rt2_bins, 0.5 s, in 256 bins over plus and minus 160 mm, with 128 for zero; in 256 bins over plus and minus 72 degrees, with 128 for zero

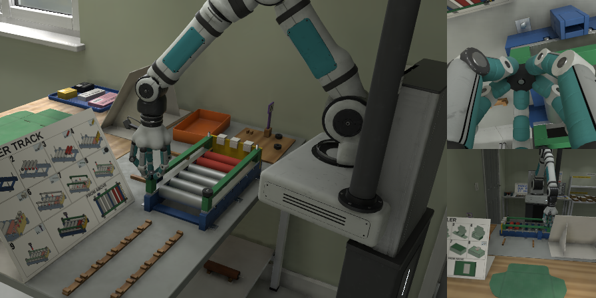R 532 175 118, 0 0 -100, -84 -55 0, 21, tips 0 -19 146, 18 -5 146, 11 14 146, -11 15 145, -18 -6 146. Base. Camera -289 1046 756, 51 -75 -42, -81 -58 7

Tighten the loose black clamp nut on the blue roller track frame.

0 128 128 128 128 128 145 216 128 107 141 157 122 148 146 149 149 110 148 147 99 123 149 128 128 128
